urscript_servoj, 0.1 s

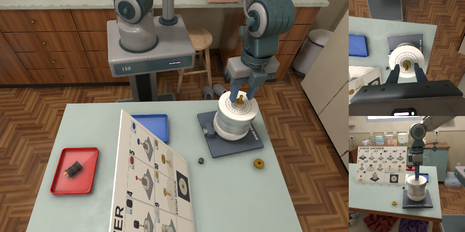R joints -58 32 -43 96 25 61 7, 522 244 174, 1 0 -100, -2 100 0, 39. Torso joints 527. Base. Camera 892 -24 627, -59 13 -80, 20 98 1
servoj([-1.0201, 0.5663, -0.7463, 1.6670, 0.4280, 1.0675, 0.1215])
rq_move(164)
set_torso([0.527])
set_base([0.000, 0.000, 0.0000])

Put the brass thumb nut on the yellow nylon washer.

servoj([-1.0187, 0.5337, -0.7480, 1.6320, 0.3939, 1.1221, 0.1074])
set_base([0.000, 0.000, -0.0003])
